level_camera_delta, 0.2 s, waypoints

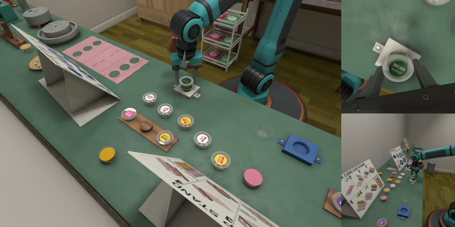R 32 525 628, 0 100 0, -100 0 -8, 58. Camera 585, -5 76 65, 100 6 0

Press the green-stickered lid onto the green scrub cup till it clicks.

R501511500500500500490
